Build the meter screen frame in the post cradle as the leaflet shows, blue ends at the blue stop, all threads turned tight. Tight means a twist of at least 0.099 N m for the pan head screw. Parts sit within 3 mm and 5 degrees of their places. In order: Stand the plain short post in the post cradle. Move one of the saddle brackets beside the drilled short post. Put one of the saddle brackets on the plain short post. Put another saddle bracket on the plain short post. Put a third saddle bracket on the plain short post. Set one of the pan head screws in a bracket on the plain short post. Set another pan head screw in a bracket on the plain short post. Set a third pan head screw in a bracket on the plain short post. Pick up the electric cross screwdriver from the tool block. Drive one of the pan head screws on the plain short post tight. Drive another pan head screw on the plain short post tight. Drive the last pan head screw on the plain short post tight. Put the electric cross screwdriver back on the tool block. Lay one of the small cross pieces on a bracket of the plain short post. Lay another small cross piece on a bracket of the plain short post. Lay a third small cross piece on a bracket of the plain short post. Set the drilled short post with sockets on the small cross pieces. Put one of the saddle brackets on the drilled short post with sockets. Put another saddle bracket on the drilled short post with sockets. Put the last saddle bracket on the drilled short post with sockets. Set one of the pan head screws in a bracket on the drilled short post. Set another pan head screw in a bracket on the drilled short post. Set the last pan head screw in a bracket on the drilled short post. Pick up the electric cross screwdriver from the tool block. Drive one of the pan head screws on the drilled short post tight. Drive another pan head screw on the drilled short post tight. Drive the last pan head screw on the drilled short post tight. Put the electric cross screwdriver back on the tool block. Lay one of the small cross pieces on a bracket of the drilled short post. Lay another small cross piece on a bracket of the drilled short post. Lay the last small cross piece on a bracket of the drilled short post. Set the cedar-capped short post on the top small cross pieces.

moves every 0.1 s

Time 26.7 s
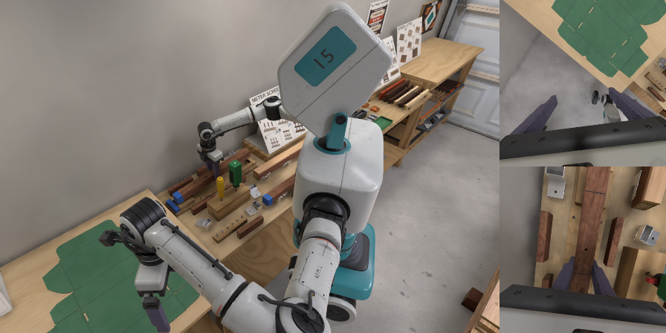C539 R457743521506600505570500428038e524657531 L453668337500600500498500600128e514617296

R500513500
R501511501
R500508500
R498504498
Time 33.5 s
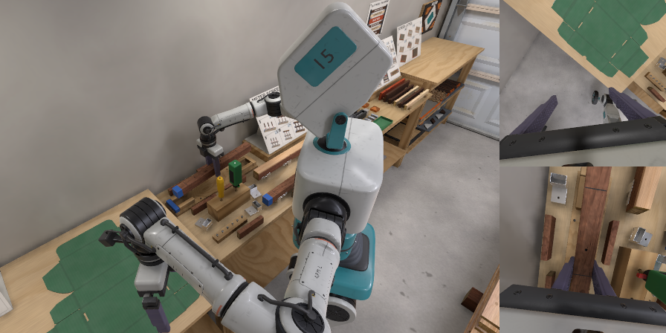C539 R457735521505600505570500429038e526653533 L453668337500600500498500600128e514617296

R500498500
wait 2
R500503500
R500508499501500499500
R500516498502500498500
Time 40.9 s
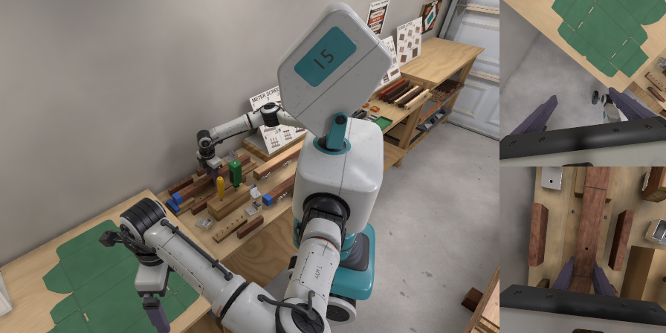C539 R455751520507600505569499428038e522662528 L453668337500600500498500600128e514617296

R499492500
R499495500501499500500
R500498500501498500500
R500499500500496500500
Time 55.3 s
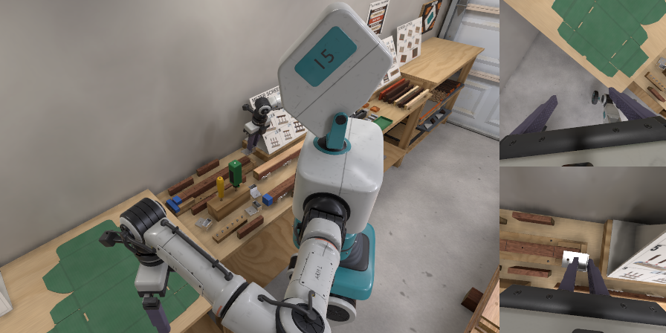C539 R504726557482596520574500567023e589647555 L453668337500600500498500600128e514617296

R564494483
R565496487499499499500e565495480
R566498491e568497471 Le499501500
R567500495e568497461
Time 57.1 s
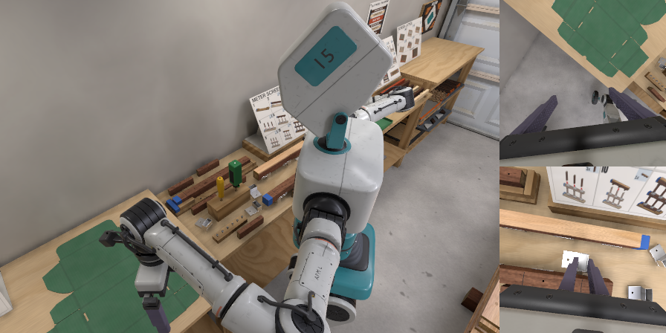C539 R568736555483597519573500568023e645641519 L453668337500600500498500600128e514617296

R500505500
R500511500
R499518501
R500524501e496508508
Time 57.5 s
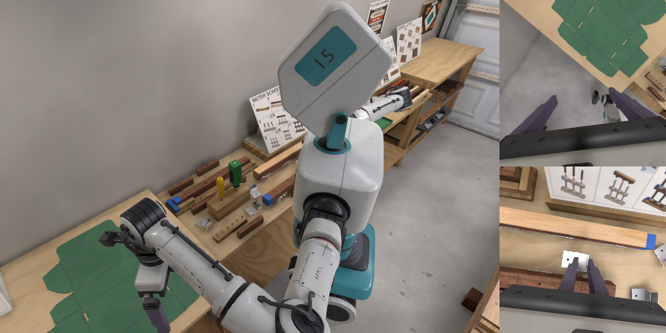C539 R568743555483597519573500568023e644642521 L453668337500600500498500600128e514617296

R500523500e495511508
R500517500
R500511500
R500508500
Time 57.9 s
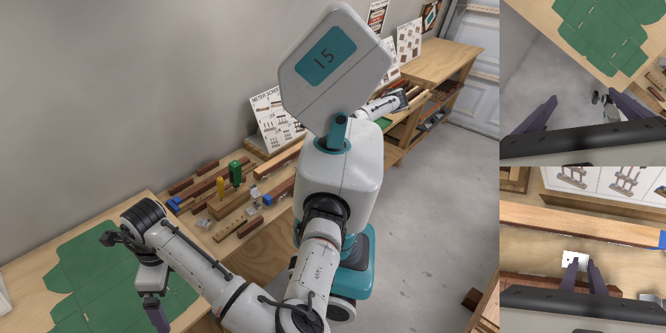C539 R568750555483597519573500568023e642645524 L453668337500600500498500600128e514617296

R500505499
hold
hold
R500502500500500500513
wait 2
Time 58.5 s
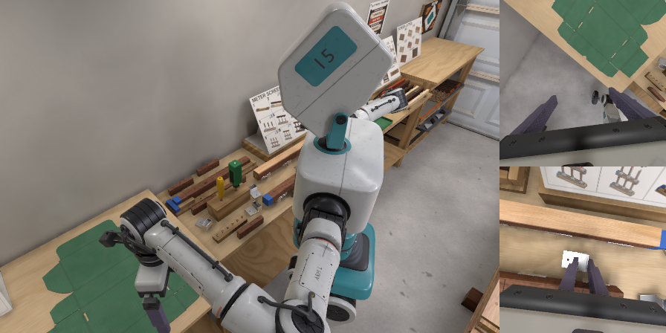C539 R568750555482597519573500568029e641645524 L453668337500600500498500600128e514618296

hold
hold
hold
R501494498
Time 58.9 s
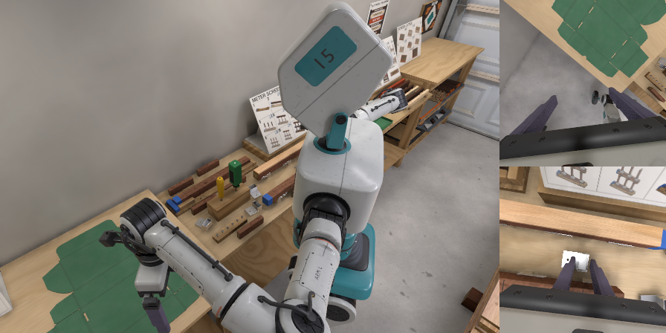C539 R568750555482597519573500568036e641646524 L453668337500600500498500600128e514617296

R503486497
R504478496e509491487
R505471496499502500500e511491483
R509464499497510501500e511490480
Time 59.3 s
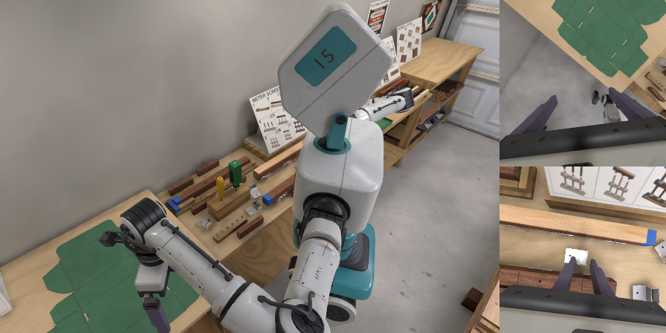C539 R570739553483597519575501566036e645642519 L453668337500600500498500600128e514618296

R513460503495520501500e511490480
R516464507492529501500e507494486
R519473510490536501500e504497492
R520481514490540500500e502499498
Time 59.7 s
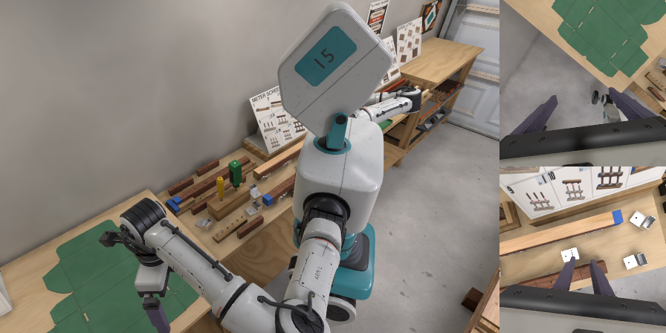C539 R578725557489598514597508524036e649639512 L453668337500600500498500600128e514617296

R521485515491541499500e498500503
R521489516492541499500e498501504
R521491516493541498500e497499506
R521492516493542497500e496496508
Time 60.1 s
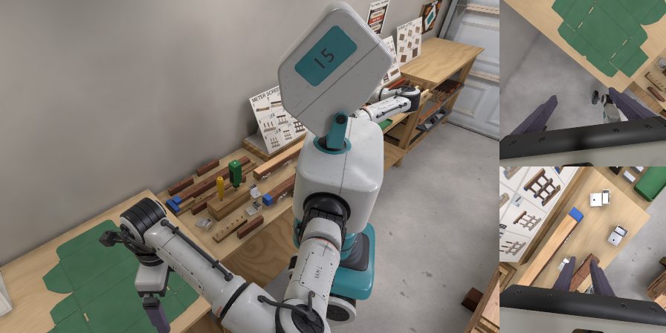C539 R587720563497600506592505462036e648639514 L453668337500600500498500600128e514617296

R522494517494542497500e494495509
R522495517496541496500e494496509
R522495517497541495500e494496509
R522496517497541494500e492496512
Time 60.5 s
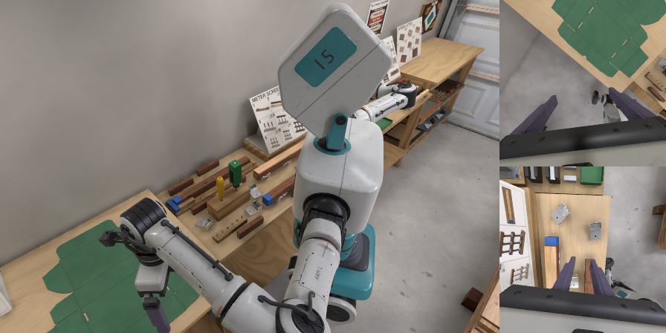C539 R597718571504600498552496415036e645637518 L453668337500600500498500600128e514618296

R522497516497541493500e491496513
R522499516499541492500e490497514
R522500516500541491500e491498512
R521501515501541491500e490499513
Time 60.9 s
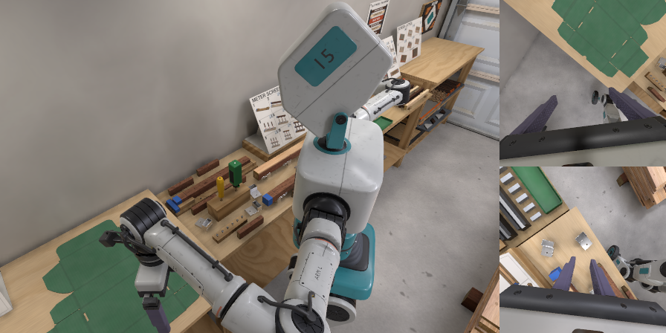C539 R605717577512599491499491400036e641636523 L453668337500600500498500600128e514618296

R520503514502540491500
R519508512502536490500
R518512508502531491500
R513516504502521494500
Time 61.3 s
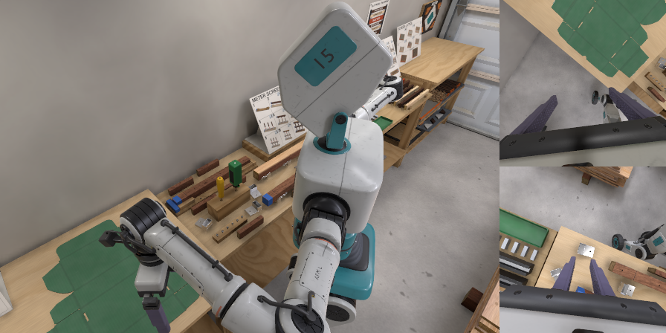C539 R615721582519597484443498418036e637635529 L453668337500600500498500600128e514618296

R509518500502512496500
R505514499e500505501
R502508500
R501504500
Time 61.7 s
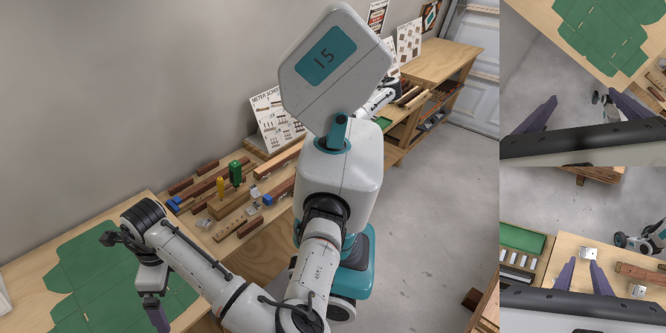C539 R616727582520597484437500422036e636637530 L453668337500600500498500600128e514617296

hold
hold
hold
R501505499
R502511498500501500500
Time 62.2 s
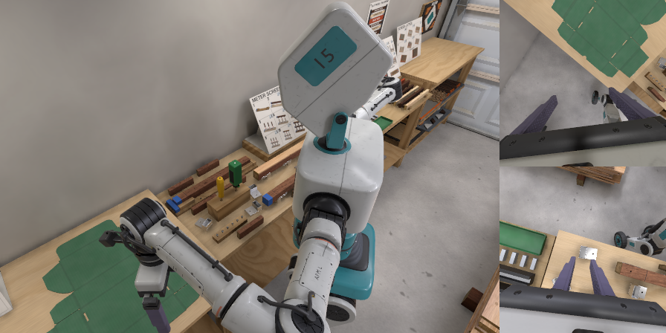C539 R617727581520597484437500422036e636637530 L453668337500600500498500600128e514617296

R504520497
R506529496500501500500
R507534495e498509503
R507534494e498510503
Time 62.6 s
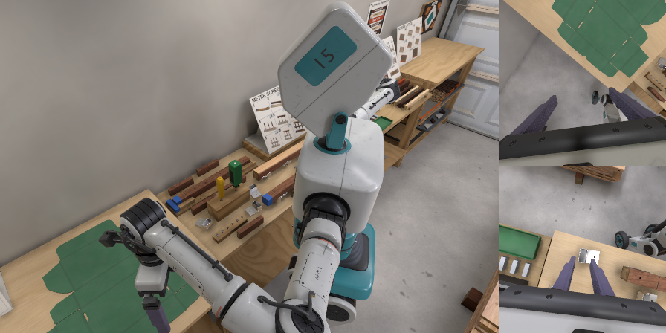C539 R619739579520596483436500423036e635639531 L453668337500600500498500600128e514618296

R506528495e498509503
R505521497
R503513498
R501506499
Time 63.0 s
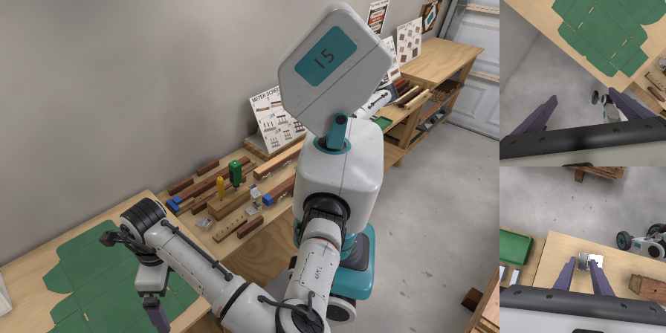C539 R621749578520596483436500423036e634642533 L453668337500600500498500600128e514617296

R500502500
R500502500
hold
hold
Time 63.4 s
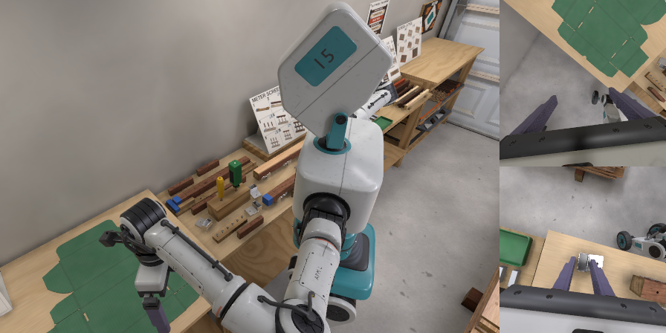C539 R621750578520597484436500423036e634642533 L453668337500600500498500600128e514617296

hold
R500499500500500500464
hold
hold
hold
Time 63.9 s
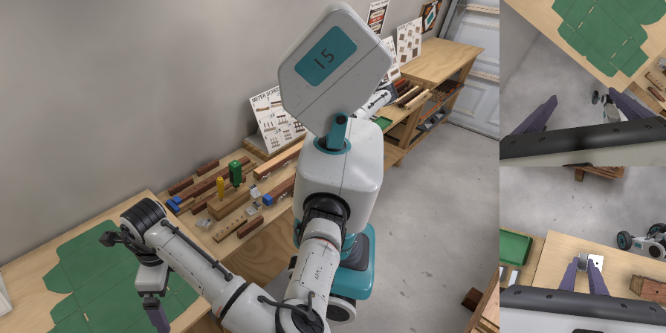C539 R621750578520597484436500423023e634642533 L453668337500600500498500600128e514617296

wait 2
R501497500
R501490500
R498479499500499501500
R494466497499497501500
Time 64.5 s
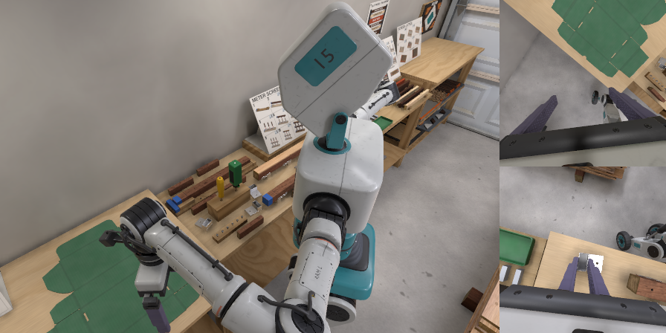C539 R621745578520597484437500423023e636640531 L453668337500600500498500600128e514617296

R485458493499492502500e510488488
R472457488499486504500e511490486
R461461483498481505500e507491490
R453468479497477506500e502493496
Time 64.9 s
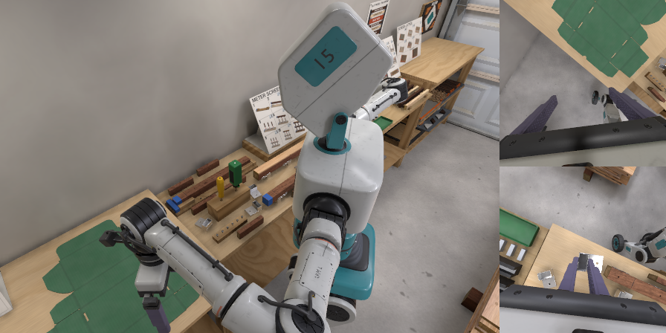C539 R610727573518598487453497412023e640635525 L453668337500600500498500600128e514617296

R448476477498476506500e499498501
R446481477498476506500e496502506
R444484476498475506500e491505512
R443487475499475506500
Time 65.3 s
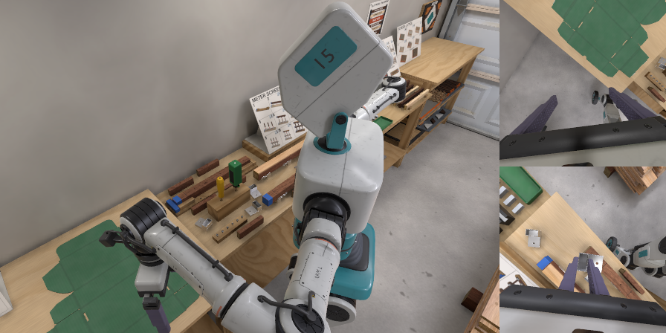C539 R587718563513599491489493401023e638635528 L453668337500600500498500600128e514617296

R443489475499476506500
R444491476499476505500
R444492476500476505500
R443493475500476505500e469512526
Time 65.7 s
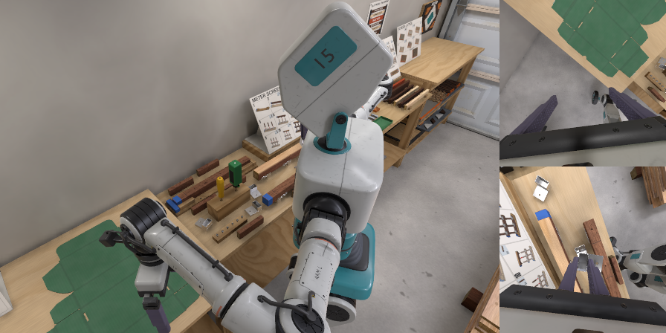C539 R562714553509600495526493404023e628638538 L453668337500600500498500600128e514617296

R443494475500477505500
R443494476501477504500
R443495475502476503500
R443496475502476504500
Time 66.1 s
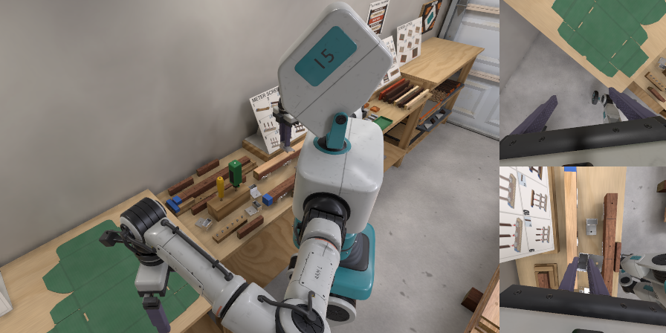C539 R537711543504600500559497419023e609643550 L453668337500600500498500600128e514617296

R443497475502477504500
R443497476502477503500
R443497476502476503500
R443497475503476503500e440506501
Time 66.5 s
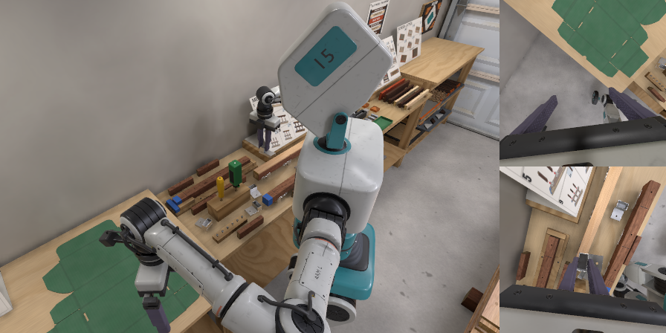C539 R512710532500600503584502446023e582648555 L453668337500600500498500600128e514617296

R443498475504477503500e441503496
R443498476504477503500
R443499476504476502500
R443501475504476502500
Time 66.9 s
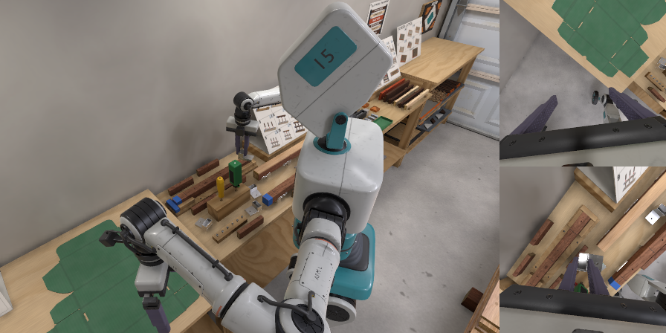C539 R486709522495600508598506479023e556649552 L453668337500600500498500600128e514617296

R443502475504476502500
R443502476505475502500
R443502477505475501500
R443504477506475501500
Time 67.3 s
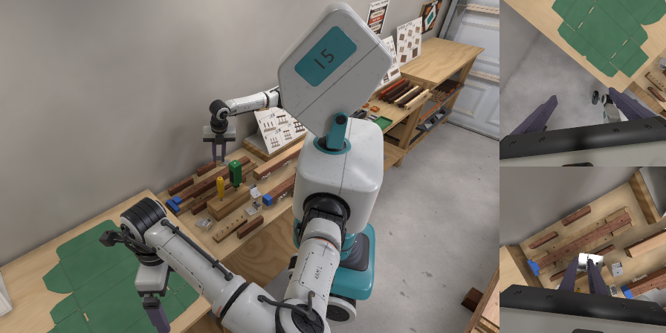C539 R461710511491599512598507517023e533650540 L453668337500600500498500600128e514617296

R444507477506475501500
R444510477507475501500
R448514479507475501500
R453519482506477501500
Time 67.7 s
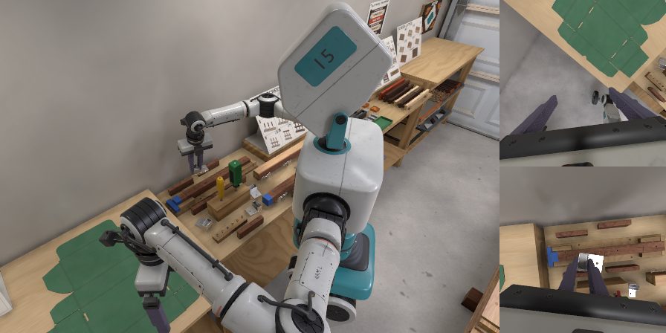C539 R437714501486598517585503552023e515650521 L453668337500600500498500600128e514617296

R465523487505482501500
R479526493504489501500
R490522498502494501500
R497514501
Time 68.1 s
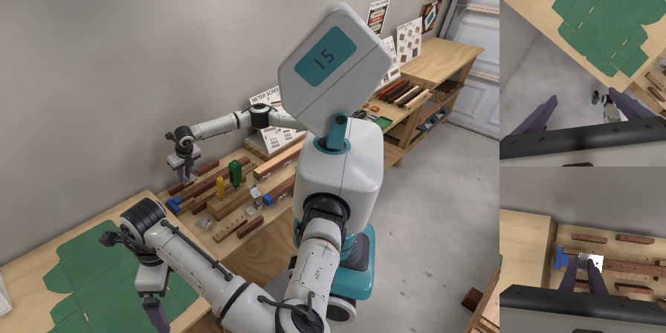C539 R427723497483597519574500567023e509654510 L453668337500600500498500600128e514617296

R500507501
R500504501
R500502501
hold
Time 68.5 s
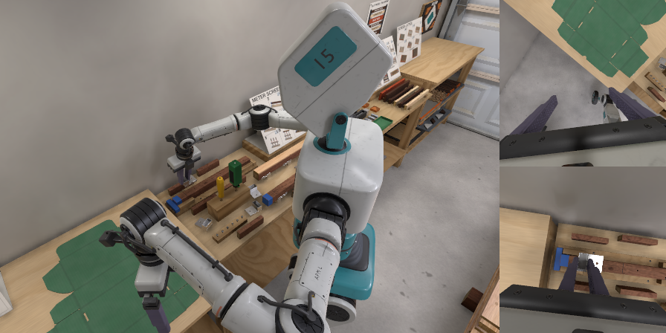C539 R427726497482597519573500568023e509655510 L453668337500600500498500600128e514618296

hold
hold
R501504499
R502509497
R504516495
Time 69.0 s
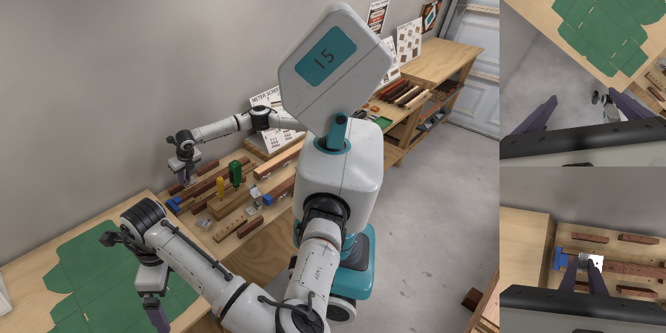C539 R427728497482597519573500568023e509656510 L453668337500600500498500600128e514618296

R504520495
R503520497
R501517499
R500513499
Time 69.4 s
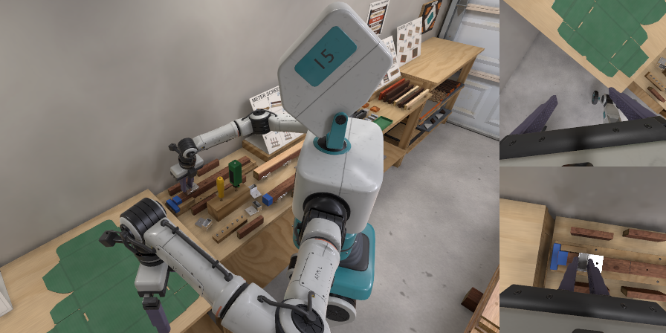C539 R428737495482597519573500568023e510660509 L453668337500600500498500600128e514618296

R500510500
R500507500
R500505500
R500503500
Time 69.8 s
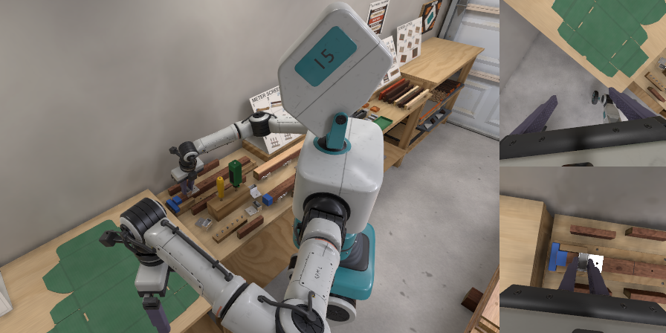C539 R428740495482596519573500568023e510661508 L453668337500600500498500600128e514617296

hold
hold
R500503500499500499513
hold
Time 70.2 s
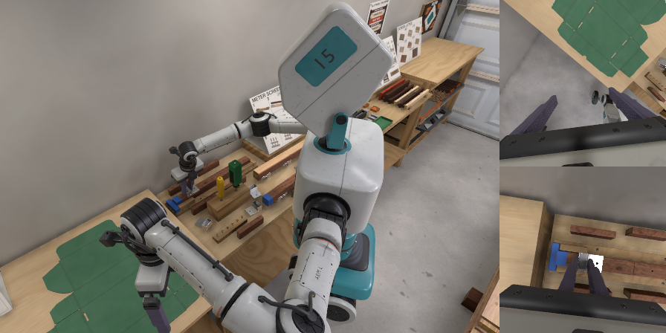C539 R428740495483597519573500568023e509661508 L453668337500600500498500600128e514618296

hold
hold
hold
hold
hold
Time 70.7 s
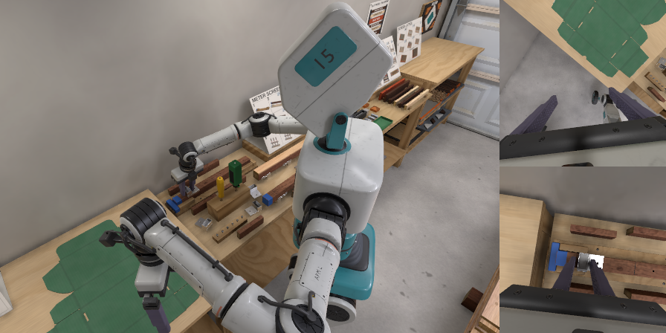C539 R428740495483597518573500568036e509661508 L453668337500600500498500600128e514618296

hold
R501494499
R503487498
R504478496
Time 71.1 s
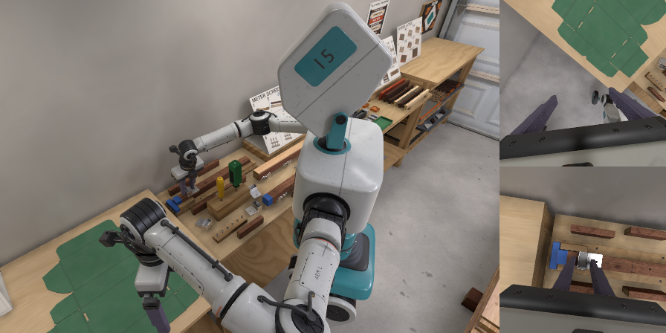C539 R429738495483597518573500568036e510660509 L453668337500600500498500600128e514618296

R507473492499503500500
R512472484496513500500
R517475476493522501500
R522480468492529500500
